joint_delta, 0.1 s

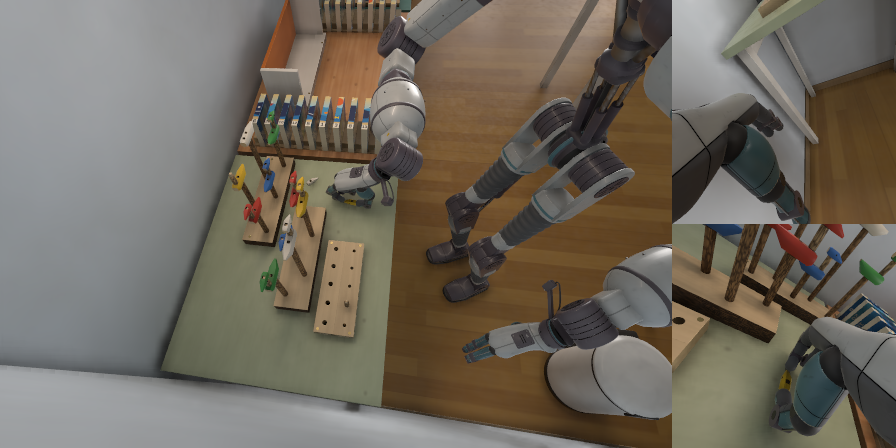R joints 39 35 -67 120 -3 -104 98, 498 -100 769, 3 -2 -100, 82 -57 4, 18, tips 24 31 133, 25 85 136, 9 54 81. L joints -32 13 18 121 30 -41 -13, 249 382 652, 0 0 -100, -100 0 0, 119, tips 21 14 152, 30 -130 154, 6 -130 154. Torso joints 531. Base. Camera 621 402 1627, -6 -46 -89, -96 28 -8

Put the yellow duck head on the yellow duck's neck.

R516502513537519460486485t500504499i501494497m500501498 Lt500500500i500500500m500500500 B500500500
